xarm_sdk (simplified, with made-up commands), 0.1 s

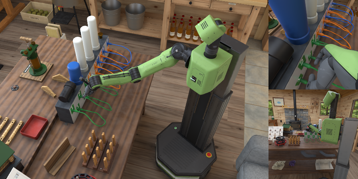R 562 -530 960, 54 -18 -82, -75 -54 -38, 18, tips 17 24 106, 17 69 108, 6 44 74, -10 40 66. Base. Camera 1105 500 2345, -45 -46 -76, -72 69 0
arm.set_servo_cartesian([562.3, -529.6, 960.1, -155.2, -25.2, -65.8])
arm.set_gripper_position(156)
arm.move_thumb(16.8, 24.0, 106.4)
arm.move_index(17.1, 69.4, 107.6)
arm.move_middle(6.4, 43.7, 74.0)
arm.move_ring(-9.8, 40.1, 65.7)
base.move(0.0, 0.0, 0.0)

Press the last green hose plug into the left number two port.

arm.set_servo_cartesian([584.1, -510.9, 981.3, -148.1, -34.2, -62.2])
arm.set_gripper_position(154)
arm.move_thumb(16.6, 23.6, 106.4)
arm.move_index(17.2, 69.9, 107.7)
arm.move_middle(6.4, 43.7, 74.1)
arm.move_ring(-9.8, 40.0, 65.9)
